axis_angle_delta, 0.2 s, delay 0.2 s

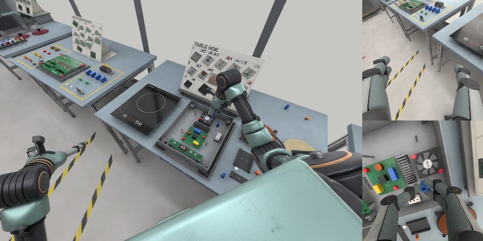R 501 -363 977, 11 1 -99, 35 -94 3, 5, tips 0 -12 145, 12 10 146, -12 11 146. L 507 296 1067, 80 13 -59, -2 -97 -24, 126, tips 0 75 145, 12 -74 147, -12 -74 147. Base. Head -22 52. Camera 120 -25 1537, 57 -23 -79, -37 -93 0

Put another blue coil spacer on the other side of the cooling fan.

right position: 0.0 -0.2 -0.1; rotation: 1.00 -0.02 0.02 0.2; gripper: 0.0; thumb: 0.0 0.6 -0.2; index: 0.0 -0.4 -0.2; middle: 0.0 -0.4 -0.2
left position: 0.1 -0.2 0.0; rotation: 0.86 0.45 0.25 0.3
base: -2.8 1.3 5.5
